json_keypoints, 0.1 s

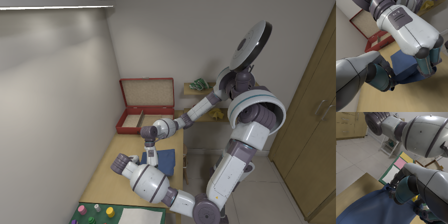R 521 232 193, 0 2 -100, -12 99 2, 0, tips 22 51 150, 30 73 154, 6 71 153. L 639 249 195, -1 2 -100, -13 99 3, 3, tips 22 -49 152, 29 -73 154, 6 -71 154. Base. Camera 337 835 1056, 11 -82 -56, -99 -9 -6
{"right": {"points": [521.4, 230.2, 313.4, 522.6, 222.3, 193.3, 520.1, 242.3, 193.6], "thumb": [21.5, 51.0, 150.2], "index": [29.7, 72.6, 154.0], "middle": [5.8, 70.7, 153.2]}, "left": {"points": [640.3, 246.4, 315.1, 637.7, 260.6, 195.5, 640.7, 238.2, 194.9], "thumb": [22.1, -48.9, 152.5], "index": [29.4, -72.9, 154.2], "middle": [6.4, -71.0, 153.9]}, "base": [0.0, 0.0, 0.000]}

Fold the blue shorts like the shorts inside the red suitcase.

{"right": {"points": [526.9, 197.6, 320.3, 527.0, 192.8, 200.0, 524.6, 212.6, 200.9], "thumb": [23.9, 68.7, 143.2], "index": [29.2, 56.6, 147.9], "middle": [6.2, 64.7, 150.5]}, "left": {"points": [645.4, 214.8, 323.0, 642.0, 230.8, 203.7, 644.7, 210.7, 202.7], "thumb": [24.3, -72.9, 142.3], "index": [29.1, -56.0, 147.5], "middle": [6.7, -63.1, 150.5]}, "base": [-0.1, 0.0, 0.000]}
